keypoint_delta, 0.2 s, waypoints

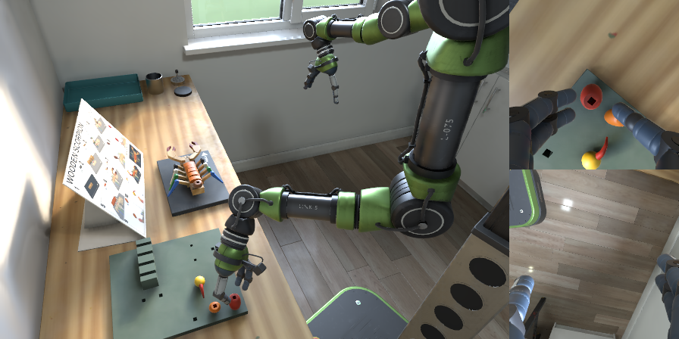R 280 643 1202, 0 100 0, -63 0 77, 126, tips 0 -75 146, 12 74 147, -12 74 147. L -25 770 433, 6 98 -16, -58 -10 -81, 38, tips 0 28 145, 12 -27 147, -12 -27 147. Base. Camera 851, 2 66 75, 100 -3 0

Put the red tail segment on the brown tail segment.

R500500500 L498519499503501504498500497t500499500i500500500m500500500 B500500500
